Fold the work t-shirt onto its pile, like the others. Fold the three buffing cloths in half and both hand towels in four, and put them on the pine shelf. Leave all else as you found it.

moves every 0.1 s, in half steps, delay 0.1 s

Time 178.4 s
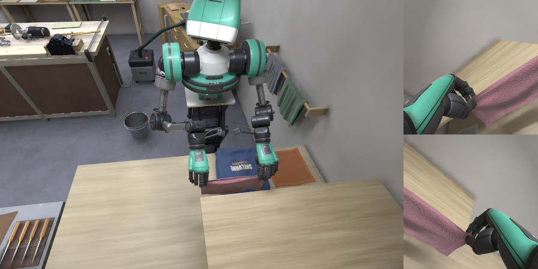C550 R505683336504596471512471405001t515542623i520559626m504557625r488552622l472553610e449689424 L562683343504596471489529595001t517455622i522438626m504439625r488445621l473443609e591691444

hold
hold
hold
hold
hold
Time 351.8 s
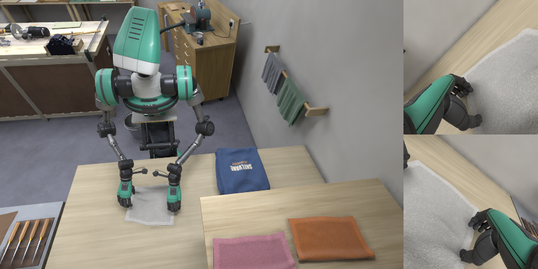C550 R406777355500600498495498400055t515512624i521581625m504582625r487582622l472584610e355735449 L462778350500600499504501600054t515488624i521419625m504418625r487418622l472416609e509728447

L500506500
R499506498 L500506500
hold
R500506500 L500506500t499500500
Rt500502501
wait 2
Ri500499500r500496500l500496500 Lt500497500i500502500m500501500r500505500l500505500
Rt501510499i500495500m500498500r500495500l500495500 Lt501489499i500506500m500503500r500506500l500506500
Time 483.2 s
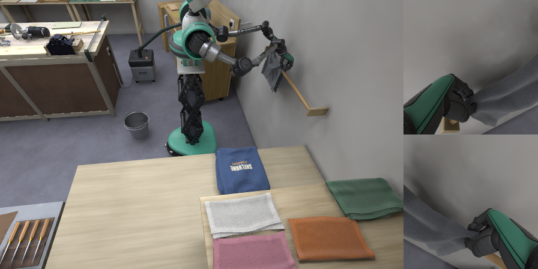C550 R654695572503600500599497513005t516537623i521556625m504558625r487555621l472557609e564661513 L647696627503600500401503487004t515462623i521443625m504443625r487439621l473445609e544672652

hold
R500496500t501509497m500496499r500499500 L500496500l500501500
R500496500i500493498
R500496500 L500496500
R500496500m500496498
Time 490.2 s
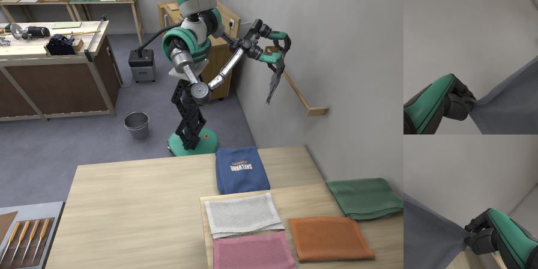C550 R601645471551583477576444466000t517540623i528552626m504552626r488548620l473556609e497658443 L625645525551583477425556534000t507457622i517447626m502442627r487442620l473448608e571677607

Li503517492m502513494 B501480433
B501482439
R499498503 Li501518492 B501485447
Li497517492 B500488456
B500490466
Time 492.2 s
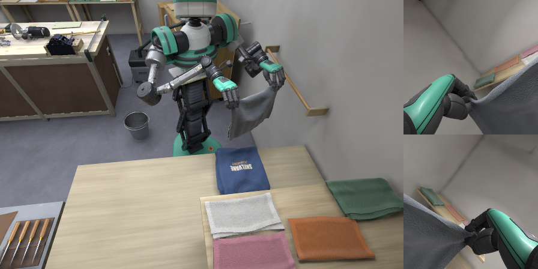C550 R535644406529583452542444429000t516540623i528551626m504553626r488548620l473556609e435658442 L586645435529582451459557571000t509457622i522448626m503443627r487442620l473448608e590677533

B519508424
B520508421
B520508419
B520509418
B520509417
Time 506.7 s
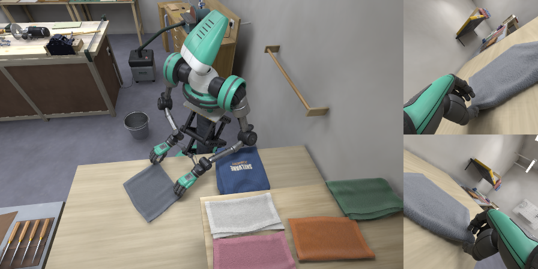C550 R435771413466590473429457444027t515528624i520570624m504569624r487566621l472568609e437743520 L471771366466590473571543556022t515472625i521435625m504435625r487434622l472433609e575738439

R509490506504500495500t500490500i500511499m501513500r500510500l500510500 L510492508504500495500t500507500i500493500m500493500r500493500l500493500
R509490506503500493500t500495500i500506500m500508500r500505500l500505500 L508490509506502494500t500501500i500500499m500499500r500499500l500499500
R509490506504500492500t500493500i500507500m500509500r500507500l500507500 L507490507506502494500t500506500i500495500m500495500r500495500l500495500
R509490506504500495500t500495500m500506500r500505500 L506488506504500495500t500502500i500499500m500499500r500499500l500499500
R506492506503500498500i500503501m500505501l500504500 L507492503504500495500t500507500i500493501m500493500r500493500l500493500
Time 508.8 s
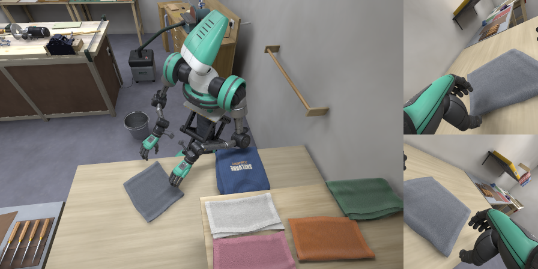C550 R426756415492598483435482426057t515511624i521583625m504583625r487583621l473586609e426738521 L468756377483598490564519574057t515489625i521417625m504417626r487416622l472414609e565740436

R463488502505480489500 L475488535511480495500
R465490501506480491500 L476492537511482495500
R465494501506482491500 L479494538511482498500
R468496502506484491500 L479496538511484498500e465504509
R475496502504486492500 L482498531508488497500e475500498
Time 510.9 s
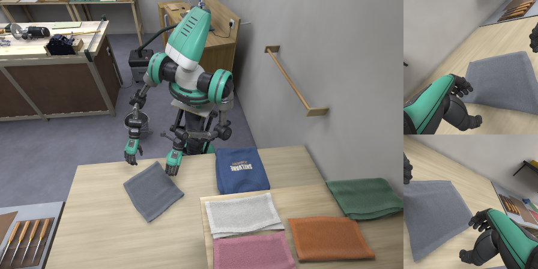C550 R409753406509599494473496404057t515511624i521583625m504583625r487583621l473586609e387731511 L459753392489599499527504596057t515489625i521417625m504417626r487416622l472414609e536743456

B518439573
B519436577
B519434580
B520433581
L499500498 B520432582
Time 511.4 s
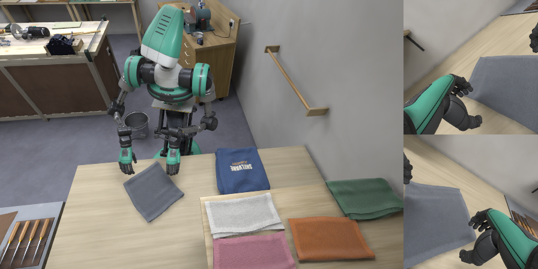C550 R406753391510599496501496400057t515511624i521583625m504583625r487583621l473586609e356731486 L457753392490599496499504600057t515489625i521417625m504417626r487416622l472414609e514743475

B520432582
B520433581
B520434579
B519436577
B517439574
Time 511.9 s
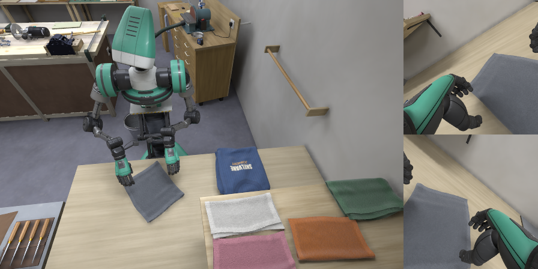C550 R407753375511599500532496405057t515511624i521583625m504583625r487583621l473586609e331731451 L456753391492599493468504595057t515489625i521417625m504417626r487416622l472414609e485743488

B516443569
B515447563
L503500501 B513452558
B511457552
B510463544
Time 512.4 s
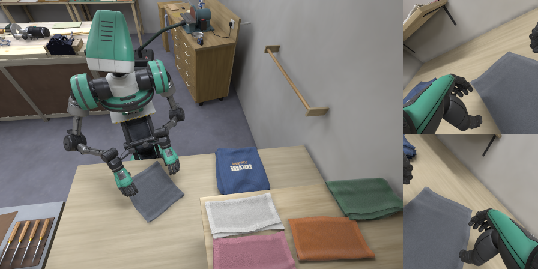C550 R412754362511599503555496416057t515511624i521583625m504583625r487583621l473586609e319731416 L455753390494599491445504584057t515489625i521417625m504417626r487416622l472414609e459743491

B508469537
B506476529
B504482521
B502490512
hold
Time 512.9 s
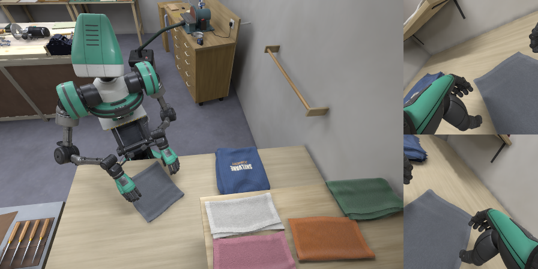C550 R416754356510599504565496424057t515511624i521583625m504583625r487583621l473586609e317731398 L455753390495599491435504576057t515489625i521417625m504417626r487416622l472414609e445743490

hold
hold
hold
hold
R495508496 L495508496
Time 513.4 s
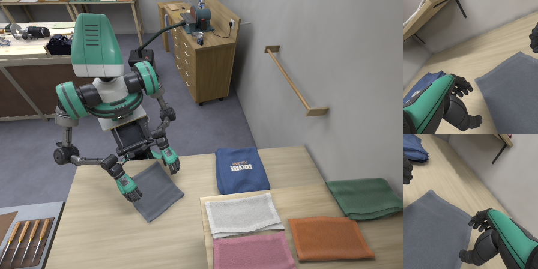C550 R416753357510599504566496425057t515511624i521583625m504583625r487583621l473586609e317731397 L455753390495599490434504575057t515489625i521417625m504417626r487416622l472414609e445743490

R493516493 L493516493
R491526489 L488526489
R488534486 L484534487
R488538486501498502500 L484538487501498502500
R491540489 L489540490e504500502
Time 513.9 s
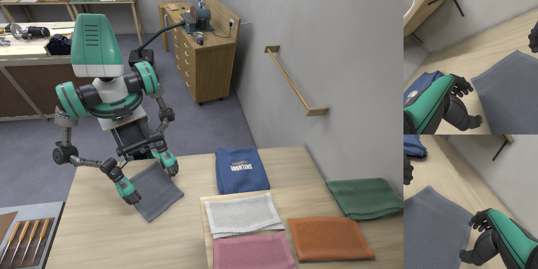C550 R414759354510599504566496425057t515511624i521583625m504583625r487583621l473586609e315731398 L453759388495599491434504575057t515489625i521417625m504417626r487416622l472414609e443744490

R494540494 L494542494e510498508
R496540498 L498542497
R499540498 L499542498
R500540500 L500542500501500502500
R500530500501500502500 L500534500
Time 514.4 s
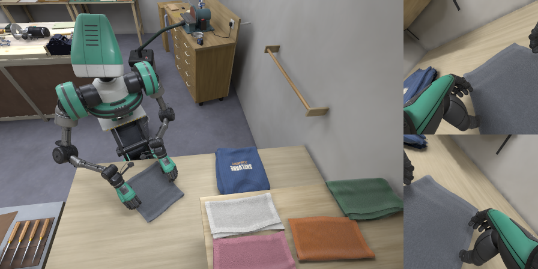C550 R413770353509599505566497425057t515511624i521583625m504583625r487583621l473586609e313733401 L451770386495599491434503575057t515489625i521417625m504417626r487416622l472414609e443744492

R500522500 L500524500
R500510500 L500512500
hold
hold
hold
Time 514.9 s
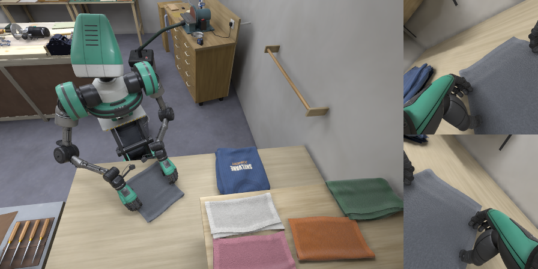C550 R413775353509599505566498425057t515511624i521583625m504583625r487583621l473586609e314733402 L451776386494599492434502575057t515489625i521417625m504417625r487416622l472414609e442744493

hold
R500500500
L501502502
Lm501499500
R503500501
hold
R500500500 Lm500498500
hold
R500502500
R500504500 L500504500
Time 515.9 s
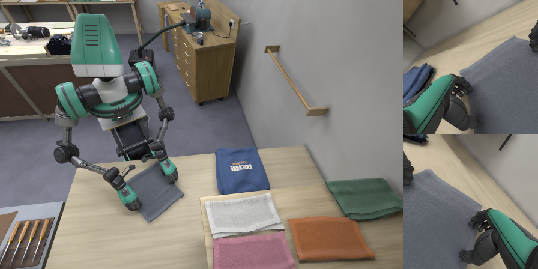C550 R413775353509600505566498425057t515511624i521583625m504583625r487583621l473586609e314733402 L451776386494599492434502575057t515489625i521417625m505417625r487416622l472414609e442744493

R501506502 L500506500m499499500
R501508502
R501508502 L500504500t500501500
R501508502t500499500 Lm500498501
R501508502 L500506500
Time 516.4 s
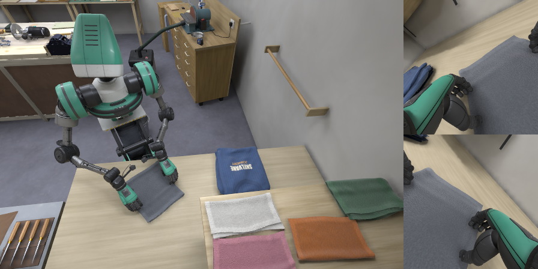C550 R413777353509600505566498425058t515511624i521583625m504583625r487583621l473586609e314734402 L451777386494599492434502575057t515489625i521417625m504417625r487416622l472414609e442744493

hold
R500508500t501499500 L501506497
hold
Lt501502500
L500506500m499497501
Rt501499501i500500501m499501501
R501508502
Lm500496501
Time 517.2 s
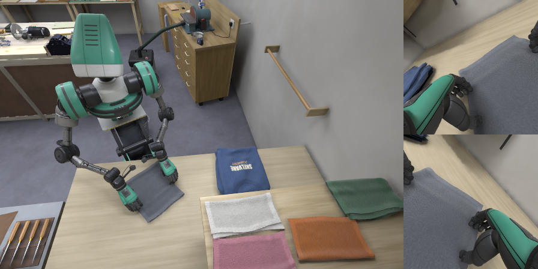C550 R413777353509599505566498425058t515510624i521583626m504583625r487583621l473586609e314734402 L451777386494599491434503575057t515489624i521417625m504417625r487416622l472414609e442744493

Rt501502500i500499500m500499500r500496500l500495500 Lt500498500i500501500m501500500r500504500l500504500
Rt501511499i500495499m500497499r500494500l500494500 Lt501491500i500505500m500502500r500506500l500507500
Rt502521497i500490499m500494499r500495500 L499508498t501484499i500508500m500504500r500506500
Rt502526495i500487498m500493498r500497500l500497500 Lt501483498i500509500m500505500r500504500l500504500
Rt501521496i500488498m500492499r500495500l500495500 Lt501482497i500510499m500508499r500505500l500504500
Rt500508499i500492499m500493500r500492500l500493500 Lt500491498m500508499r500506500l500506500
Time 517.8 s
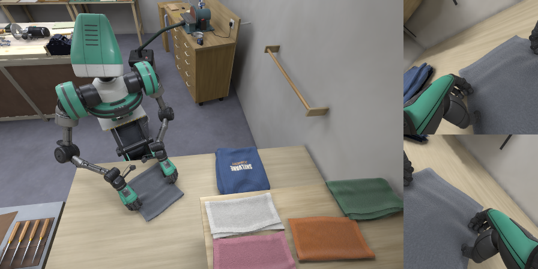C550 R413777353509599505566498425034t516527622i521575625m504577624r487578621l473580609e314734402 L451777386494599491434503575041t516477624i521424625m504420625r487423622l472421610e442744493

Rt499500501m500496501r500494500 Lt500497499m500506500
R498506501t499492502i500500501m500500501r500499500l500499500 Lt499505501i500499500m500502501r500501500l500501500
Rt499485503i500505501m500504501r500504500l500504500 L501508502t499511502i500496501m500499501r500496500l500496500
Rt499483503i500506501m500505501r500505500l500505500 Lt499513502i500494501m500498501r500495500l500495500
Rt499485502i500507501m500505501r500504500 Lt499512502
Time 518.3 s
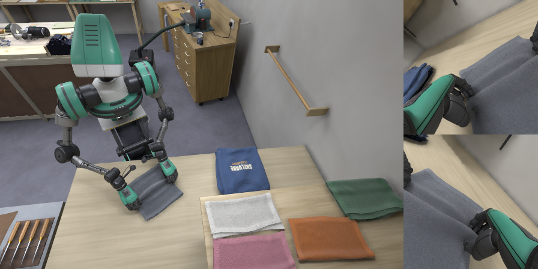C550 R413777353509599505566497425026t516530622i521570625m504572624r487573622l473575609e314734402 L451777386494599491434503575030t516473623i521429625m504426625r487427622l473425610e442744493

Rt499487502i500506501 Lt499510501i500496500m500498501
Rt499489501m500502500 Lt499508501i500497500m500498501
Rt499490501i500504500 L498510501t500507501
Rt499500500i500499500r500496500l500496500 Lt500499500i500501500m500499501r500505500l500504500
Rt500508499i500495499m500498500r500494500l500494500 L498508501t501490499i500505500m500501500r500506500l500506500
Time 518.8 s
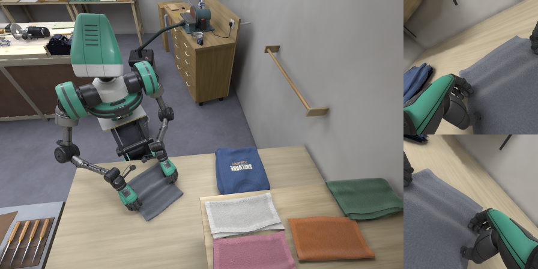C550 R413777353509599505566498425045t516517624i521577626m504577625r487577622l473578609e314734402 L451777386494599491434503575043t515483624i521423625m504425625r487423622l473421610e442744493

Rt500517497i500491499m500496499 Lt501483497i500509499m500503500
Rt501525495i500488498m500493499 Lt501479495i500510498m500505499
Rt502526492i500486497m500493498r500499500 Lt501479494i500512498m500508499r500503500l500503500
Rt501516495m500494499r500497500l500497500 L500508500t501488497i500508498r500504500l500504500
Rt500507498i500492499m500495500r500495500l500495500 Lt501492498i500507499m500506500r500504500l500504500
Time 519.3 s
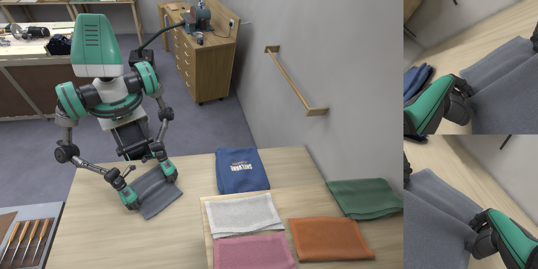C550 R413777353509599505566498425014t517539620i521567624m504570624r487571621l473572609e314734402 L451778386494599491434503575016t516463620i521434624m504429624r487430622l473428610e442744493

R499508503t500501501i500494500m500497501r500495500 Lt500497500i500504499m500505500r500504500l500504500
Rt499498502i500495500r500496500l500496500 Lt500501501i500502500m500504500r500504500l500504500
Rt499496502i500496500r500496500l500496500 L498510501t499504502i500500501m500503501
R498510501t499496502i500497500 Lr500502500l500503500
Rt499495502i500498500m500500501r500497500l500497500 Lr500502500
Rt499500500i500496499m500499500 Lt500497499i500503499m500504499r500502500l500502500
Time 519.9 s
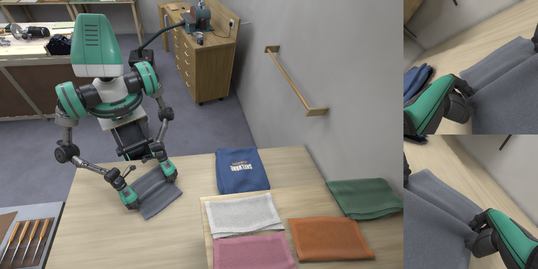C550 R414777352509599504566497425012t516538622i521565625m504566624r487563622l473565609e314734402 L451778386495599491434503575013t516463622i521437625m504433625r487437622l473435610e442744493

Rt500505499i500494499m500497500 L499510503t501493498i499505499m500505499r500502500
Rt501512496i499490497m500495499 Lt501486495i499508497m500507498
Rt502519492i499486496m500494498 Lt502482492i499511496m500508498
Rt502520491i499485495m500494498r500499500l500499500 Lt502482492r500501500l500501500
Rr500498500l500498500 Li500510497m500507499
Rt502518492m500495499 Lm500507499l500501500
Ri500485495 Lt502483493i500511497m500508499r500501500l500501500
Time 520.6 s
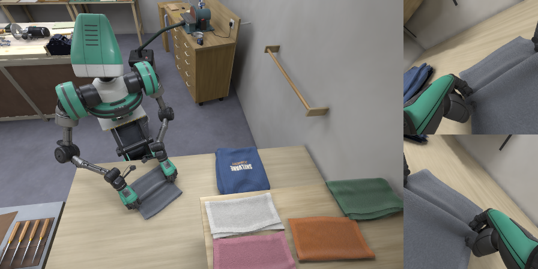C550 R414777352510599505566497425006t516542621i521563625m504562624r487560622l473562609e314734402 L451778386495599491434503575006t516459621i521439624m504436624r487440622l473437610e442744493

Rt502518492i500484495m501495499r500499500l500499500 L498510501t502482492m500508498l500502500
Rt502519491m501494498r500499500 Lt502481492i499512496m500509498r500502500
Rl499499500 Li499513496r500502500l500502500
Rr500499500
Rl500499500 Lt502480491m500509498r500501500
Ri499484495 Li500513495r500501500l500501500
L499510503
Li499514495m501509497r500501500l500501500
Rm500494498r500499500 Lt502479490i499514495r500501500
R499504503 L498504501
R499492503t502520491i499483494 L498490501
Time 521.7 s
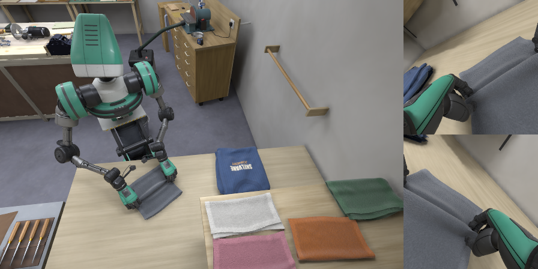C550 R414777352509599504566497425005t517542621i521563625m504561624r487558622l473560609e314734402 L451777386495599491434503575005t516459622i521440625m504438625r487443622l473441610e442744493

R498472501l500499500 L500470500l499501500
R500448500499498498500m500494498 L500446500m500509497r500501500
R500434500 L500432500499500498500
R498430501496500498500 L498430501498500497500t502478490i499515495
R500432500495500496500r500499500 L498432501495498496500l500501500
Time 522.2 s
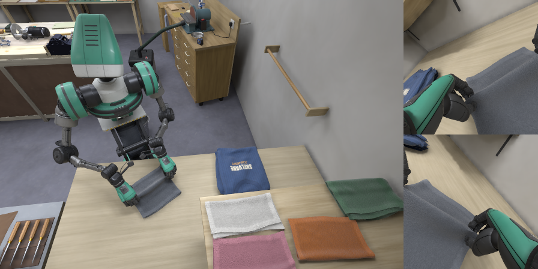C550 R413766353510599504567496426005t517542622i521563625m504561624r487557622l473559609e314732400 L451765386495599491434504575004t516459622i521440625m504440625r487444622l472442610e442744491

R500432500495500496500 L500432500495500496500
R500432500495502496500t502520491 L503432501495502496500t502477490m500509497r500501500
R502432499494504494500 L504434499494504494500i500516494l500501500
R504434499491508494500 L508434495493508493500t502477489r500501500
R509436496490510492500i499483494 L517436489490510492500t502477489i499517494m500510496r500501500l500502500e526488485
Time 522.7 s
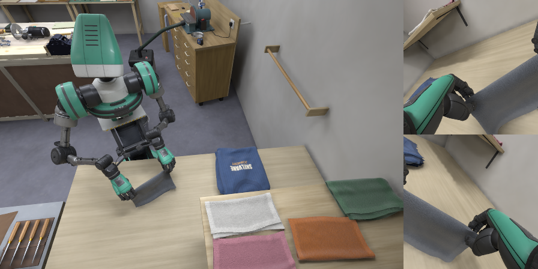C550 R414747352515599498565489424005t517542622i522563625m504561624r487556622l473559609e314730397 L452747386499599485435511576003t516458623i522440625m504439626r487445622l472443610e444743487

R516440495490510492500l500499500 L525442484488510493500r500501500
R521446496490510492500m500493497 L532446479490512492500r500501500
R523452495488512493500t502520491i498482494 L537450476490512492500t502476489i499518493m501510496r500501500
R524454494488512493500 L540454474490510492500
R523460492491508494500 L537460476491508494500
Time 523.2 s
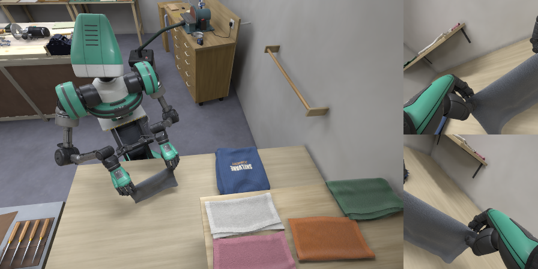C550 R419732350521597486555477420004t516543622i521563626m504561624r487556621l473558609e320730395 L460732380505597476445523580003t517458623i521440626m503440626r487447622l472445610e451739482

R518470495494506494500t502521490r500499500 L530468480492506496500r500501500l500501500
R512482497495504496500 L520480487493504497500t502476488m501511495
hold
R500496500 L502498499
R497498499
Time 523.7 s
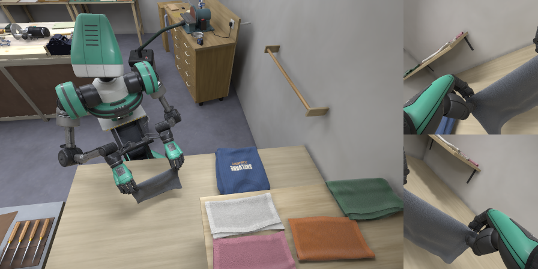C550 R423726349523595481551471419004t516543622i521563626m504561624r487555621l473558609e325729393 L466726376506595471449528581003t517458623i521439626m504440626r487448622l472446610e455736479

hold
hold
hold
hold
hold
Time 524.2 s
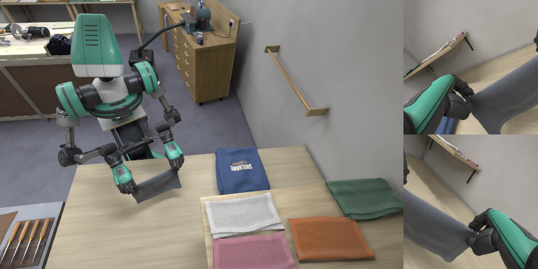C550 R423726349524595481551471419004t516543622i521563626m504561624r487555621l473558609e325729393 L466726376506595471449528581003t517458623i521439626m504440626r487448622l472446610e455736479

hold
hold
hold
hold
hold
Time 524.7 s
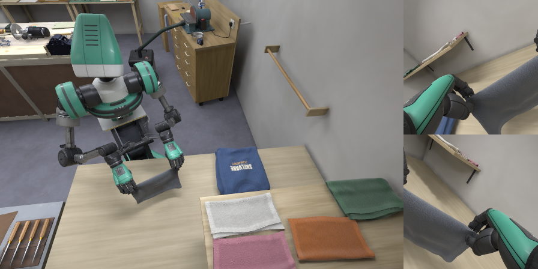C550 R423726349524595481551471419004t516543622i521563626m504561624r487555621l473558609e325729393 L466726376506595471449528581003t517458623i521439626m504440626r487448622l472446610e455736479

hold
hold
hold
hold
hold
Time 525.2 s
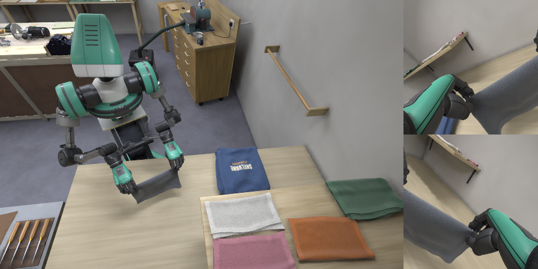C550 R423726349524595481551471419004t516543622i521563626m504561624r487555621l473558609e325729393 L466726376506595471449528581003t517458623i521439626m504440626r487448622l472446610e455736479

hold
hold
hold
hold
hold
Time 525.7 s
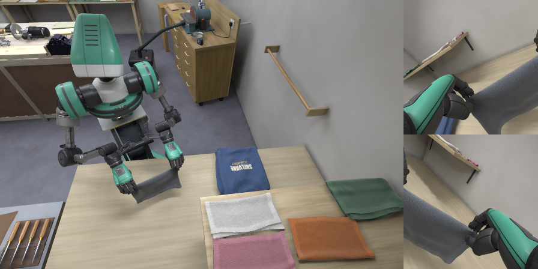C550 R423726349524595481551471419004t516543622i521563626m504561624r487555621l473558609e325729393 L466726376506595471449528581003t517458623i521439626m504440626r487448622l472446610e455736479

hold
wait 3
R500492500 L498492501
R500480500e506488506 L498480501e494484499
R500468500e507474514 L500468500e489468502
R499456503e508464519 L501456502e488456503
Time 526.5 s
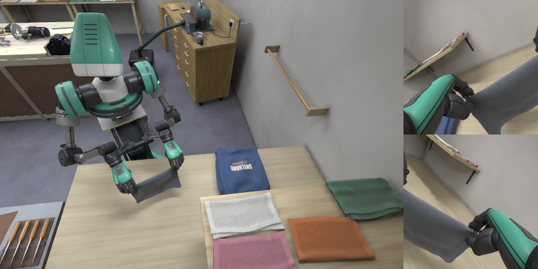C550 R423723349524595481551471419004t516543622i521563626m504561624r487555621l473558609e326728394 L466723375506595471449528581003t517458623i521439626m504440626r487448622l472446610e455735478

R498450504500502500500e510462515 L499450503e490454499
R498450501e510460512 L499448503e492454498
R500454500e508460512 L500452500e493456500
R500458500e504460509 L500458500e492456503
R499460498e502460511 L500460500e492458503
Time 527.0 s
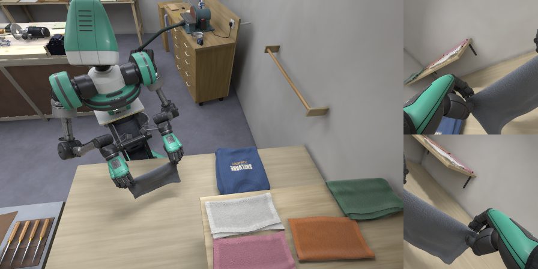C550 R423710349524595481550471419004t516543622i521563626m504561624r487555621l473558609e328718397 L466710376506595471449528581003t517458623i521439626m504440626r487448622l472446610e452723478

R500460500e502460511 L500460500e492458503
R500460500e502460511 L500460500e492458503
R500460500e502460511 L500460500e495458503
R500460500e502462511 L500462500e495458503
R500460500e504462509 L500460500e494458502
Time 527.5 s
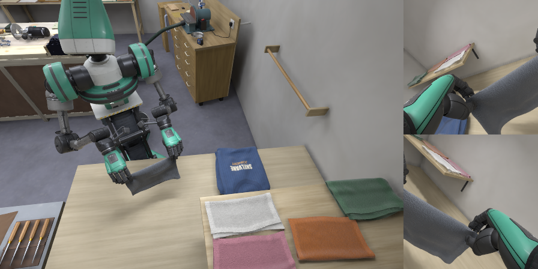C550 R423699349523595481551471419004t516543622i521563626m504561624r487555621l473558609e329706400 L466699376506595471449528581003t517458623i521439626m504440626r487448622l472446610e450711478

R500460500e504462509 L501460502e494458502
R500460500e504462509 L501460502e494460502
R498462501e504464509 L500462500e493460500
R498466501e505466511 L500464500e491462501
R500472500e504468514 L500472500e492464505
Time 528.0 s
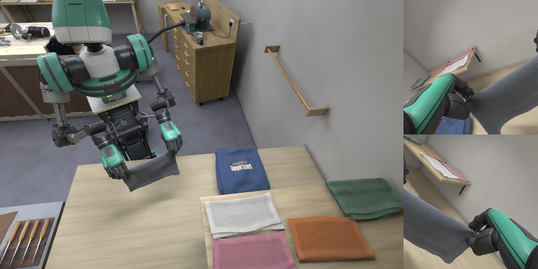C550 R423688349523595481551471419004t516543622i521563626m504561624r487555621l473558609e331696402 L466688376506595471449528581003t517458623i521439626m504440626r487448622l472446610e449700478

R500482500e503478512 L500482500e492476505
Re504494509 Le494492502
hold
hold
R500494500500500500500
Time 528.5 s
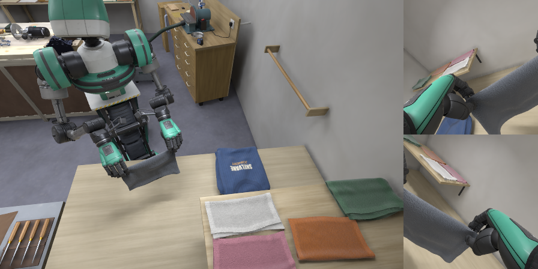C550 R423685349523595481550471419004t516543622i521563626m504561624r487555621l473558609e331692405 L466685376506595471449528581003t517458623i521439626m504440626r487448622l472446610e447695479

R500496500
hold
B501504499
B502510497
B504516495
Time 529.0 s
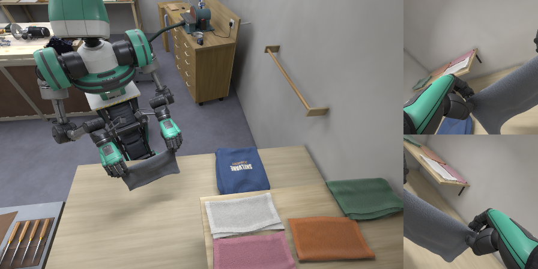C550 R423685349524595481550471418004t516543622i521563626m504561624r487555621l473558609e332692405 L466685375506595471449528581003t517458623i521439626m504440626r487448622l472446610e448695479

B506521493
B507527491
L506500501 B508533489
B509538487
B511542486
